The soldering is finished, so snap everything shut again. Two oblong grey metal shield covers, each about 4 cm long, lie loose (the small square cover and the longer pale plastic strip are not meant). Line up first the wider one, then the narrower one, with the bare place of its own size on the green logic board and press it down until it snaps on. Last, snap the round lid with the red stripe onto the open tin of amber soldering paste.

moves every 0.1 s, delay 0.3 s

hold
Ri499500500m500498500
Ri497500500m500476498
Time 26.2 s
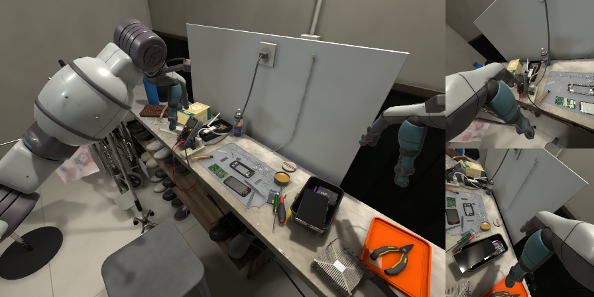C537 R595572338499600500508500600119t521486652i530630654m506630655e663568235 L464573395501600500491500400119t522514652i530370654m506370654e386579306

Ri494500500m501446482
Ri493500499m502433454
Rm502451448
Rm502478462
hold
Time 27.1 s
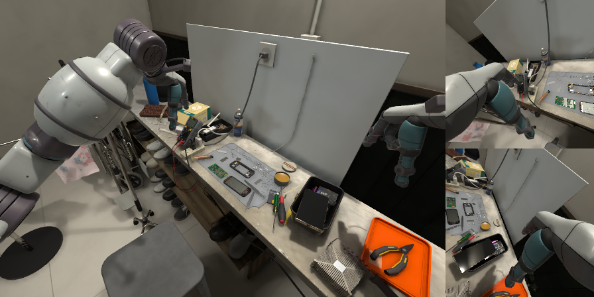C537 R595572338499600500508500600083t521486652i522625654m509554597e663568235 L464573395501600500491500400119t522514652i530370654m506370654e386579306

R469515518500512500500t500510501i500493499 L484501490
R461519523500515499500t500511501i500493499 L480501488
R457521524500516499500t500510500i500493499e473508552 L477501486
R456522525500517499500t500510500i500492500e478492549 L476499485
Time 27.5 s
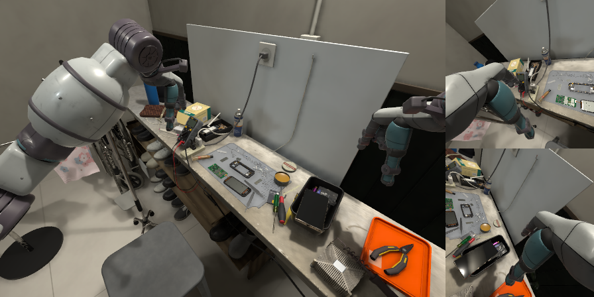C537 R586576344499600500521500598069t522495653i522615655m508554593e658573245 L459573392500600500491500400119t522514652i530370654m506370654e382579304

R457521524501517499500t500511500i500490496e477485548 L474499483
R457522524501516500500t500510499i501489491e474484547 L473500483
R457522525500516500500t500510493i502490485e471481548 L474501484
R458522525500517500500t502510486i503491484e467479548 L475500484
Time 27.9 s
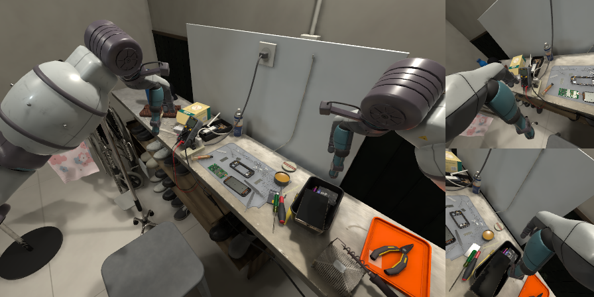C537 R570585353500600500541500591053t522506653i522605654m508554593e647573266 L450573386500600500491500400119t522514652i530370654m506370654e373580297

R458522525501517500500t502510483i501497492e464477546 L475500485
R459523526501517500500t502506487i501496496e462476544 L476500486
R461525527500514500500t500505493i500497499e462475540 L479500487
R463527528500511500500t500505497e462474536 L481500488
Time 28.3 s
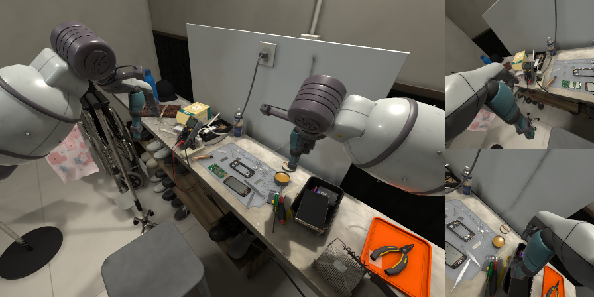C537 R551595364500600500563500578033t524520641i524593636m508554593e633565287 L439573379500600500491500400119t522514652i530370654m506370654e363579287

R466528529501507500500e463473531 L483500489
R469530529t500498502e465477526 L485500490
R472531529t500502501i501494498m500500499e467492521 L488499492
R474532528t500498499i500499499m500500501 L490500494
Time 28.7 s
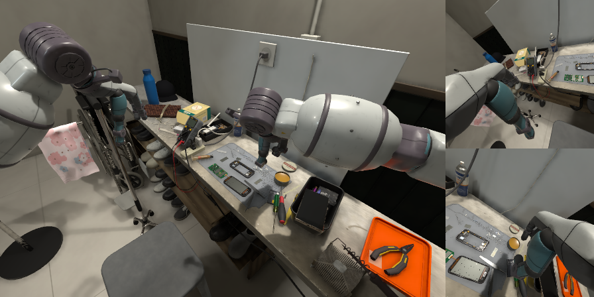C537 R535606376500600499576500565025t524526634i525590636m508554593e616553303 L431573374500600500491500400119t522514652i530370654m506370654e356578280

R477529526t500501499m500500501 L494500497
R481525522t500501499
R485519517i500501501 L500500499
R488515512
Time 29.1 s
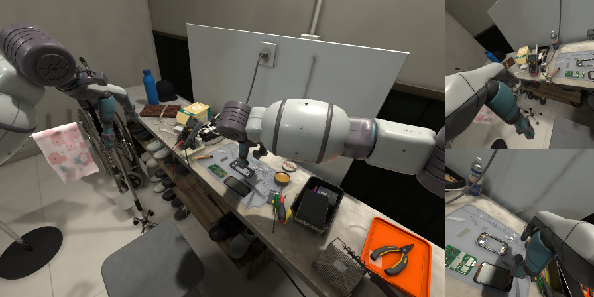C537 R524619388501600499576500565025t524525634i525588634m508554593e602553311 L426573371501600500491500400119t522514652i530370654m506370654e353577275

R493509508
R497504503 L500500500
R500500501
hold
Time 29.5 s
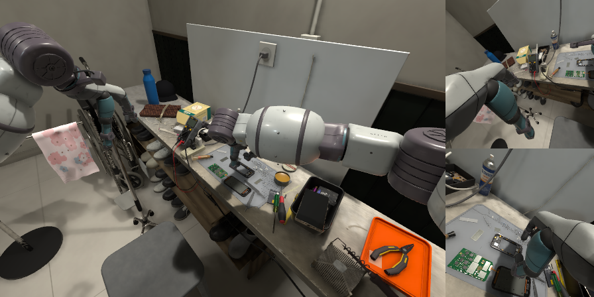C537 R519626394500600500576500565024t524527634i525589635m508554593e594557313 L426573371501600500491500400119t522514652i530370654m506370654e353577275

hold
hold
hold
R492503510
R484507521500501500500
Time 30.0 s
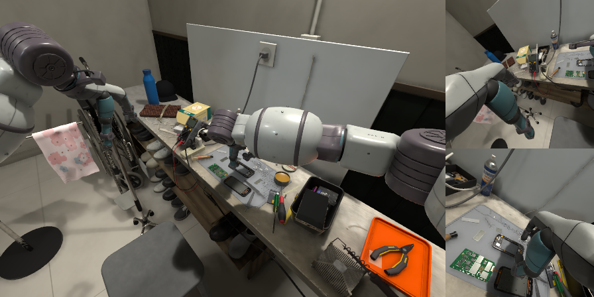C537 R519626394500600500576500565024t524527634i525589635m508554593e594557313 L426573371501600500491500400119t522514652i530370654m506370654e352577275

R476510530
R473512534500501499500 L499501501
R473511534501501499500
R475511532
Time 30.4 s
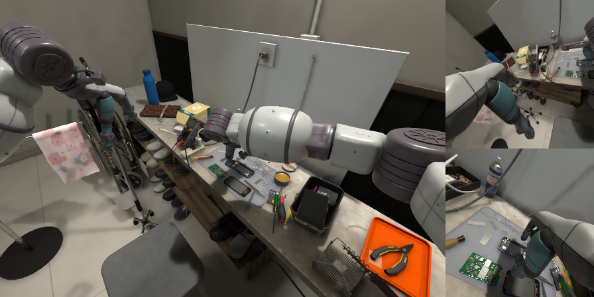C537 R513628402500600500576500565024t524527634i525589635m508554593e585558316 L426573371500600500491500400119t522514652i530370654m506370654e352577276

R480513526501501500500
R485516518 L500500500
R492517510
R497515504 L501500500
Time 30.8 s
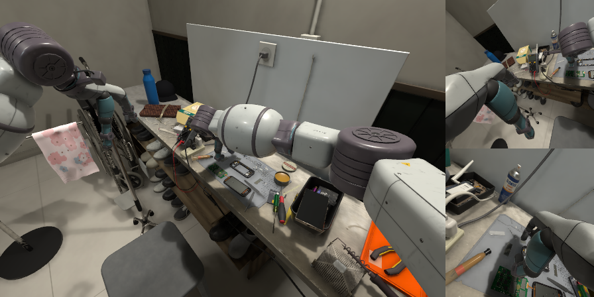C537 R502634416501600499578500563024t524527634i525589635m508554593e565560320 L426573371500600500491500400119t522514652i530370654m506370654e353577275

R501511500
R500507499
R500504500
R499503500
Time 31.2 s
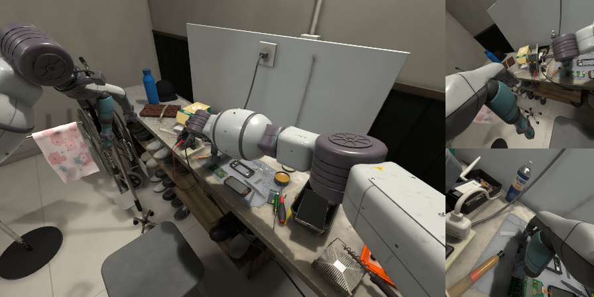C537 R500640418501600500578500563024t524527634i525589635m508554593e559563320 L426573371501600500491500400119t522514652i530370654m506370654e352577275

L500500500
hold
hold
Rt500504500i500497500
R500502500t500505499i500495500
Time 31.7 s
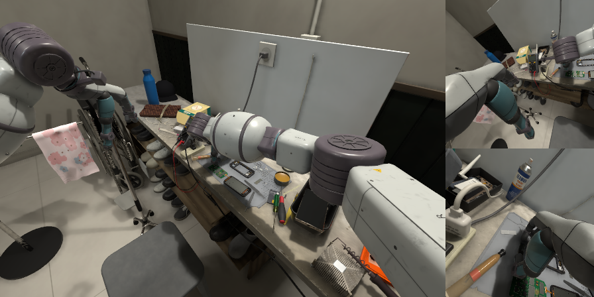C537 R500641418501600500578499563024t524527634i525589635m508554593e559564320 L426573371501600500491500400119t522514652i530370654m506370654e352577276

hold
Rt500503500i500495501
Rt500500501i500499500
Rt500499500m500500498
Ri500499499m500500496
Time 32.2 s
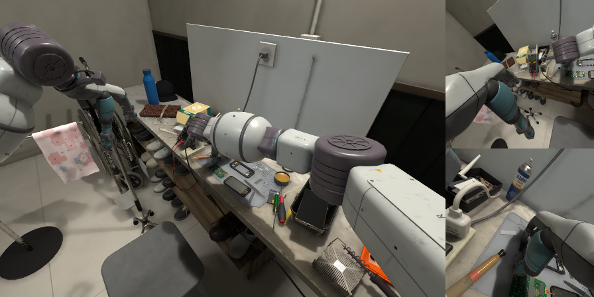C537 R501641418501600500578499563018t524531633i525585635m508554593e560564320 L426573371501600500491500400119t522514652i530370654m506370654e352577276

Rt500501499i500497500
Rm500500496
Rm500500496
hold
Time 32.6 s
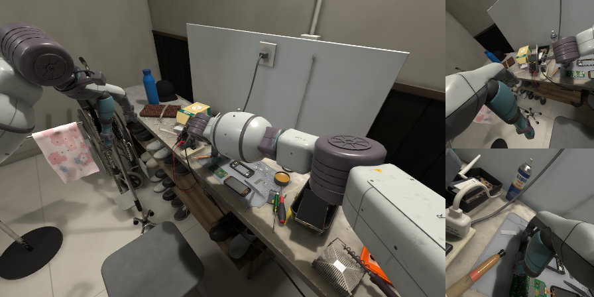C537 R501641418501600500578499563018t524531633i525585635m508554590e560564320 L426573371501600500491500400119t522514652i530370654m506370654e352577275

R499500499
R499496499
R498490498i501497499
R497483496
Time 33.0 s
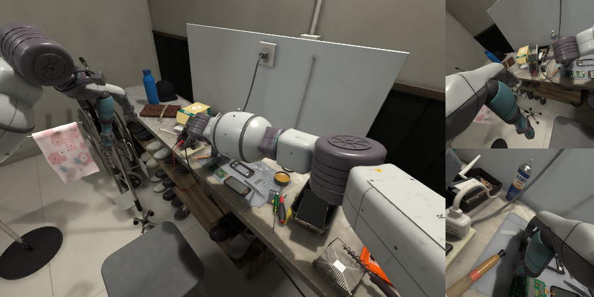C537 R501640417501600500577499563018t524531633i525585636m508554586e560563320 L426573371501600500491500400119t522514652i530370654m506370654e352577275

R493484486
R486492474500500500500
R483500468
R483503470500499500500
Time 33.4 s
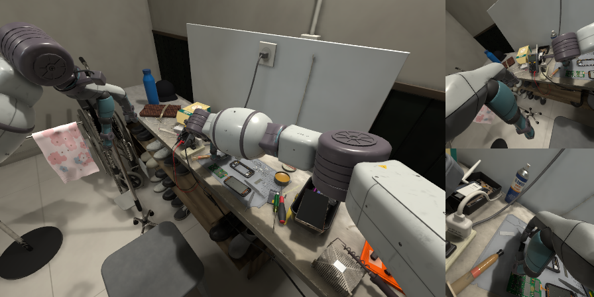C537 R499635415500600500577499563018t524531633i526584635m508554586e562561320 L426573371501600500491500400119t522514652i530370654m506370654e352577275

R488506479
R493509488
R498509495
hold
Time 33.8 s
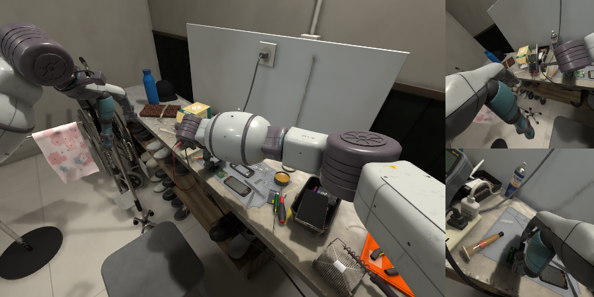C537 R492636402500600501577499564018t524531633i526584635m508554586e565562320 L426573371501600500491500400119t522514652i530370654m506370654e353577276

R500502500
hold
hold
hold
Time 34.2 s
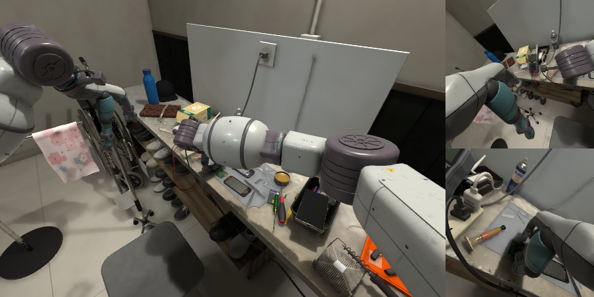C537 R492638402500600501577499564018t524531633i526584635m508554586e564563319 L426573371501600500491500400119t522514652i530370654m506370654e352577275

R500502500
R500504500
hold
R500501500
hold
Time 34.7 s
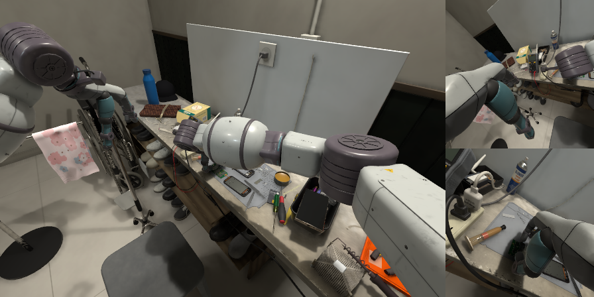C537 R492639402500600501577499564018t524531633i526584635m508554586e564564319 L426573371501600500491500400119t522514652i530370654m506370654e352577275

R500501500
hold
hold
hold
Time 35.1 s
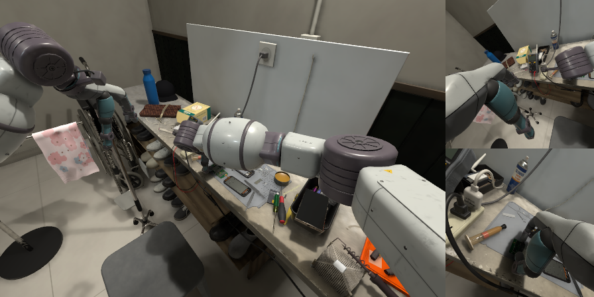C537 R492639402500600501577499564018t524531633i526584635m508554586e564564319 L426573371501600500491500400119t522514652i530370654m506370654e352577275

hold
Rt501501500
Rt500501500i500499500
Rt499500500i500501500
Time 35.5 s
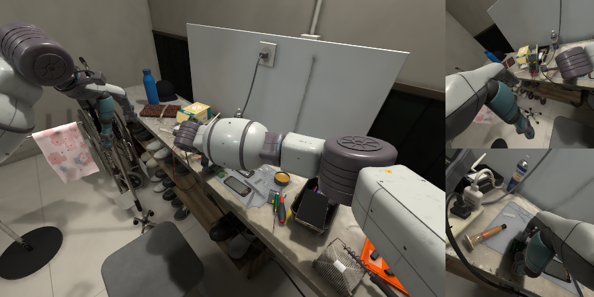C537 R492639402500600501577499564018t524531633i526584635m508554586e564564319 L426573371501600500491500400119t522514652i530370654m506370654e352577275

Rt500499500
Ri500502500
Rt500497500i499503500m500500502
Rt500498500m500500504
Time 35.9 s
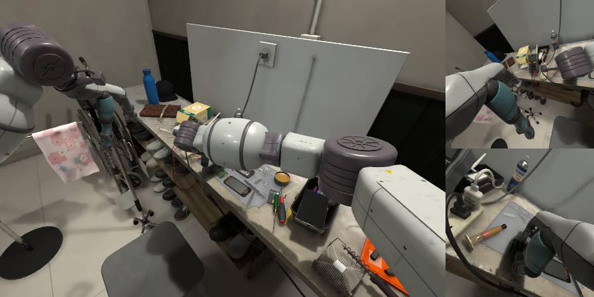C537 R492639402500600501577499564018t524531634i526585635m508554586e564564319 L426573371501600500491500400119t522514652i530370654m506370654e352577275

Rm500500505
R500499500m500500504
R500496500m500500503
R500491500
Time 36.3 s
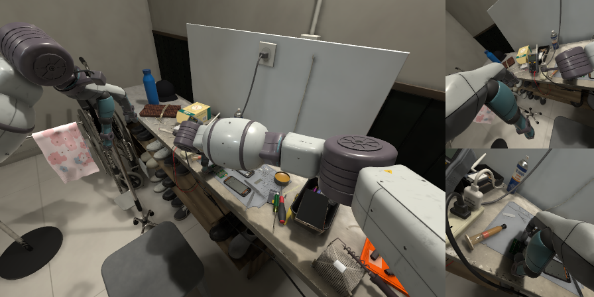C537 R492639402500600501577499564022t524528634i525588635m508554590e564564319 L426573371501600500491500400119t522514652i530370654m506370654e352577275

R500480495
R500470490
R500475492499500500500
R500490496
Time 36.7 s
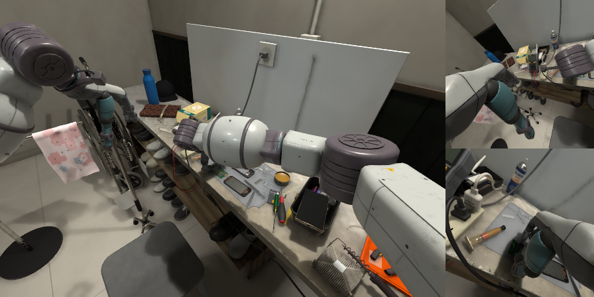C537 R492635401500600501577499564022t524528634i525588635m508554592e565561319 L426573371501600500491500400119t522514652i530370654m506370654e353577275

R500500499499500500500
hold
hold
Rt510506502i499508503m500500505
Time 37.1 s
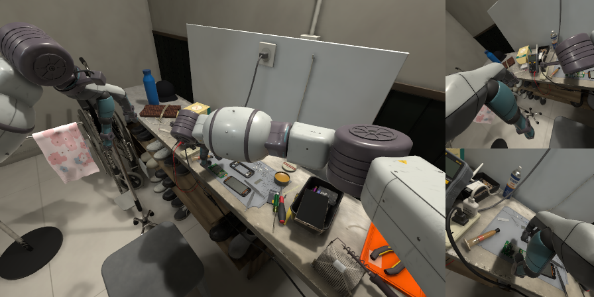C537 R492629398500600500577500564022t524528634i525588635m508554593e568558320 L426573371501600500491500400119t522514652i530370654m506370654e353577275

Rt540526501i500534509m499507530
Rt558549489i505565500m497553560
Rt551568471i507574483m498618539
Rt518573458i510553476m499625501
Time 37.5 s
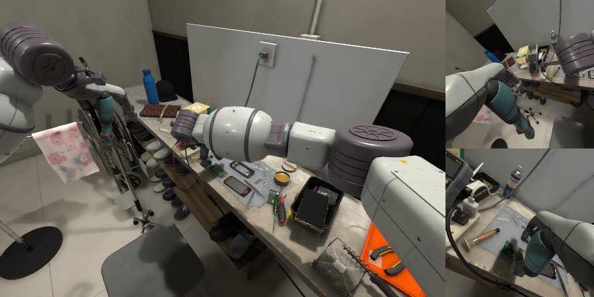C537 R492629398500600500577500564021t538535637i524599641m508554602e568558320 L426573371501600500491500400119t522514652i530370654m506370654e352577276

Rt492555465i509521486m500583472
Rt486531477i507507493m501518488
Rt489509495i500496505m500496502
Rt495487510i491463528m499462521
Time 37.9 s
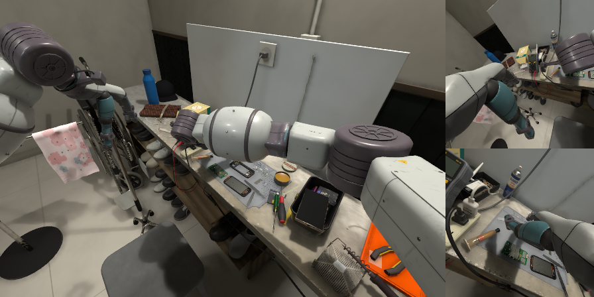C537 R492629398500600500577500564041t587617597i534673623m506682634e567558320 L426573371501600500491500400119t522514652i530370654m506370654e352577276

Rt489468519i488421536m500403510
Rt476452514i492400524m502386470
Rt462445499i498423505m503414445
Rt468458495m502467454
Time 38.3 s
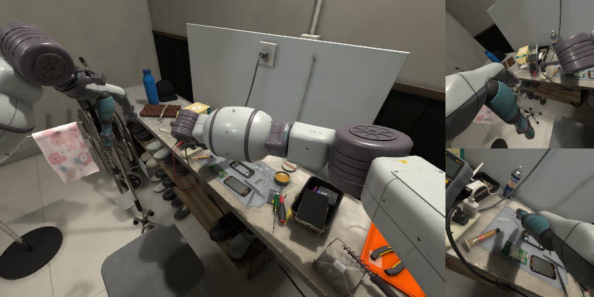C537 R492629398500600500577500564000t569606606i526620656m506612653e568558320 L426573371501600500491500400119t522514652i530370654m506370654e352577275

Rt481475494m501493482
Rt489494495m500498492
Rt494498496i500498499m500500494
R500503500t497499497i500498499
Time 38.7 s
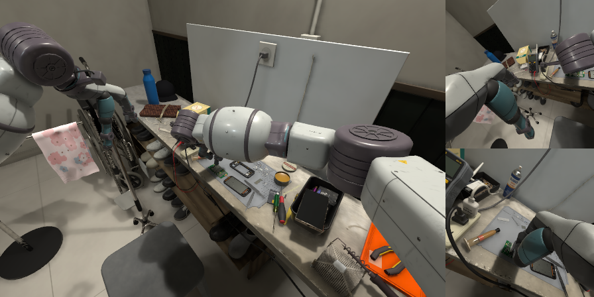C537 R492629398500600500577500564000t536557605i525565655m508554599e567558320 L426573371501600500491500400119t522514652i530370654m506370654e353577275

R500507500i500498499
R500510500t499499499i500498500
R500510500t499500499i500498500
R499508500
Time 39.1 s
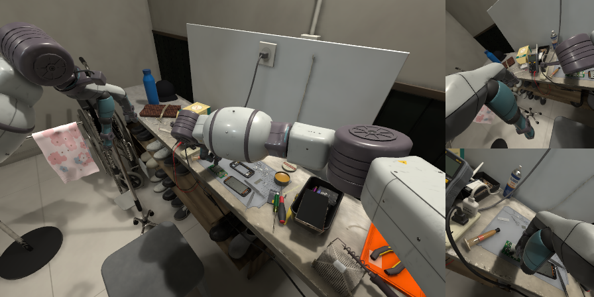C537 R492630398500600500577500564000t531555600i526562654m508554593e567559320 L426573371501600500491500400119t522514652i530370654m506370654e352577275

R499505500
R500503500
R500503500
R500503500
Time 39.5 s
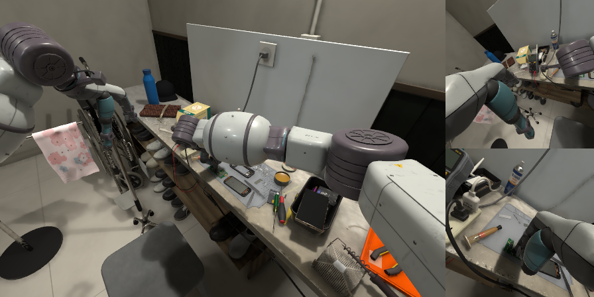C537 R492634398500600500577500564000t530555600i526560654m508555593e567561319 L426573371501600500491500400119t522514652i530370654m506370654e352577275

R500503500
R500504500
R500505500
R500508500
R501510500
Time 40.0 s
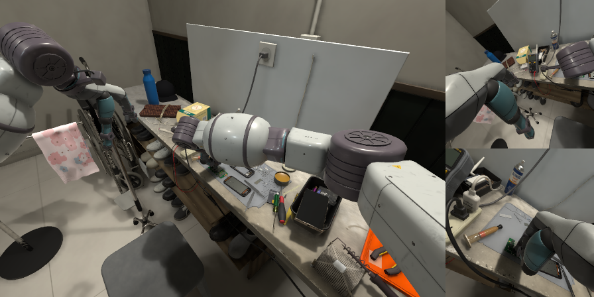C537 R492634399500600500577500564000t530555600i526560654m508555593e567561320 L426573371501600500491500400119t522514652i530370654m506370654e352577276

R501513499
R501515499
R500516499
hold
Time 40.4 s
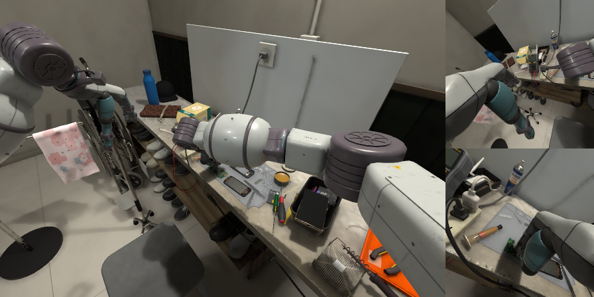C537 R492635399500600501577499564000t529554600i526558653m508555593e567562320 L426572371501600500491500400119t522514652i530370654m506370654e352577276

Ri500503501
hold
R500516499
R500518500i499503501
R500521500i499504501e498513497
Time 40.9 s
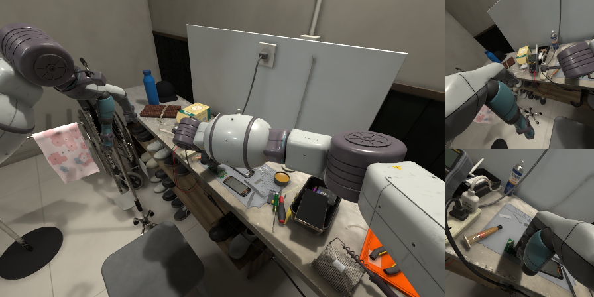C537 R492635400500600502577499564000t529554600i526558653m508555593e567562320 L426572371501600500491500400119t522514652i530370654m506370654e352577276

R500524499
R500527499i499505502
R501528499
R500528499i499506502
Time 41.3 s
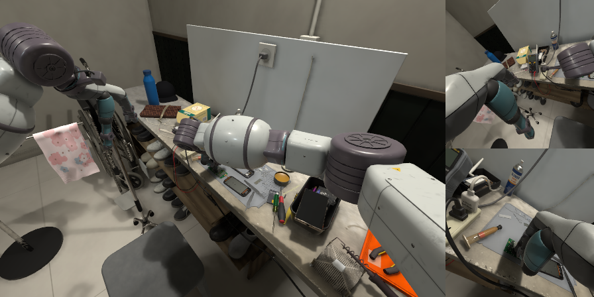C537 R492635400500600502577499564000t529553600i526557653m508555593e567563320 L426572371501600500491500400119t522514652i530370654m506370654e352577277

hold
Ri498510503
R498527498i498509503 L499503504
R498515498i498511503
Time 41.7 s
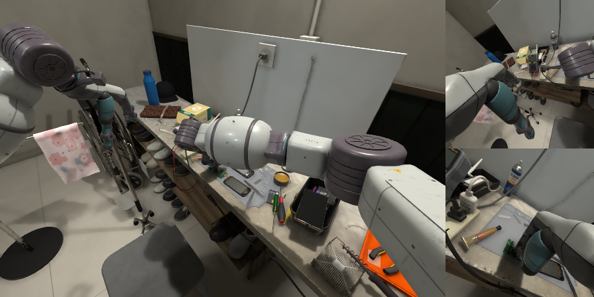C537 R493635401500600503577498564000t529554600i527555652m508555593e567563320 L426572371501600500491500400119t522514652i530370654m506370654e352577277

R497499499
R498486500i498509503
R500475500i499508502
R500477499i500499500
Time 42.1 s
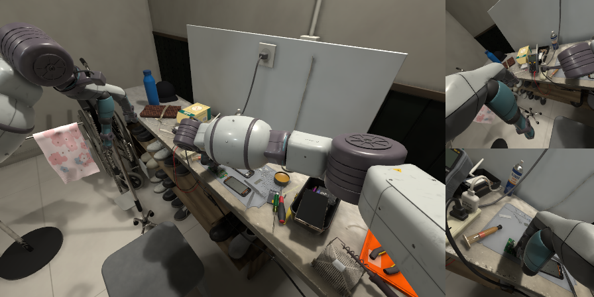C537 R492634398500600501577500564000t529554600i525562654m508555593e567562319 L426573371501600500491500400119t522514652i530370654m506370654e352577275

Ri501494498
Ri501495499
Ri501497499
hold
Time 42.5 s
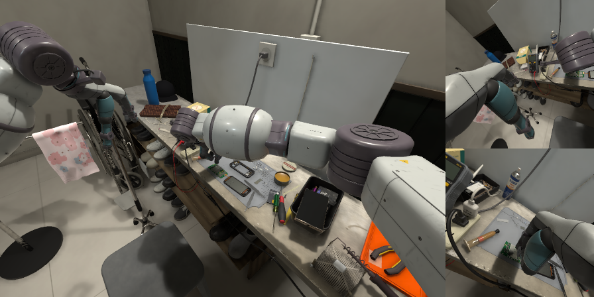C537 R492627399500600500577500564000t530555600i525562654m508555593e568558320 L426572371501600500491500400119t522514652i530370654m506370654e352577276

hold
R500499499i500499500
Ri500499500
R500500500
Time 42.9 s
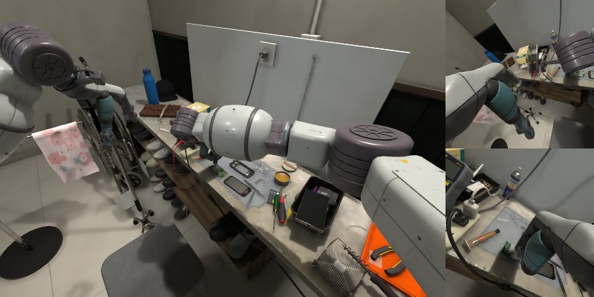C537 R492627399500600500577500564000t530555600i526560654m508555593e568558320 L426572371501600500491500400119t522514652i530370654m506370654e352577276

hold
Ri500499500
hold
Rt500500501i499501500
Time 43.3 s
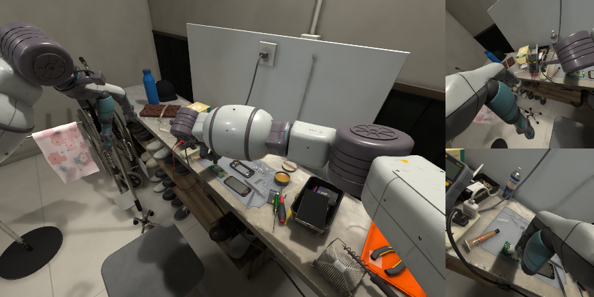C537 R492627398500600500577500564000t530555600i526560654m508555593e568558320 L426573371501600500491500400119t522514652i530370654m506370654e352577275

Rt500500514i498516504
Rt497484542i496540505
Rt493451552i496557501
Rt493437537i498553495
Rt495448513
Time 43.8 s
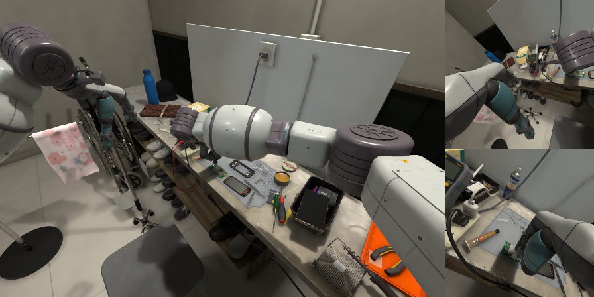C537 R492627398500600500577500564000t529554616i524576658m508555593e568558320 L426573371501600500491500400119t522514652i530370654m506370654e352577275

Rt498473498i500515496
hold
Rt500496499
hold
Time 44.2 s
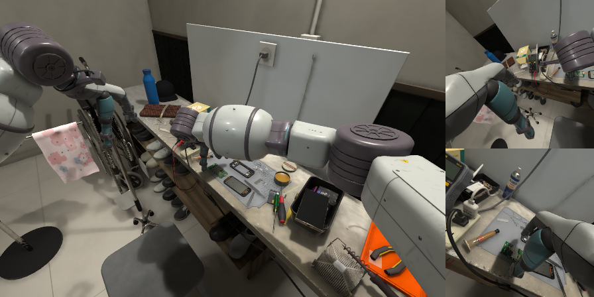C537 R492627398500600500577500564079t522490653i522624654m508555593e568558320 L426573371501600500491500400119t522514652i530370654m506370654e352577275

hold
R504501500500492500500t500507502i500498501
R508501499500485500500t500510502i500494502
R511500499500482500500t500513501i500491501
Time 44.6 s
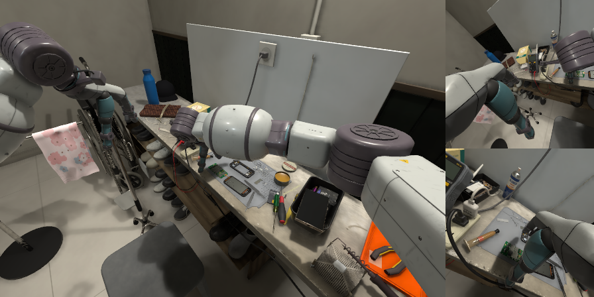C537 R492627398500600500577500564085t522486652i522629653m508555593e568558320 L426573371501600500491500400119t522514652i530370654m506370654e352577275

R510500499500482501500t500511500i500490501
R510501500500482501500t500507500i500490500
R510501499499481500500i500491500
R510501499499481500500t500501498i500490500
